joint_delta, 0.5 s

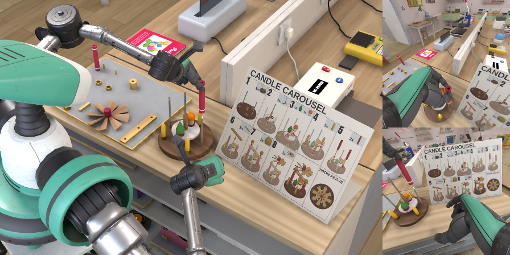R joints 17 64 -34 139 -153 52 -83, 423 -107 124, 18 65 -74, 97 -26 1, 51, tips 15 1 124, 15 92 126, 6 44 74, -10 40 66, -21 39 60. L joints 107 27 -94 106 55 -98 149, 544 36 268, 47 -29 -83, -49 -87 3, 3, tips 15 -35 124, 16 -61 125, 7 -45 63, -10 -42 56, -22 -42 51. Torso joints 305. Base. Camera -289 -935 1277, 47 57 -68, 77 -64 -1

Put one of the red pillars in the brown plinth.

R500500500500500500500499t500500500i500500500m500500500r500499500l501500500 L493499497502494503505497t502483494i503517494m500500500r500499499l500500499 B500500500
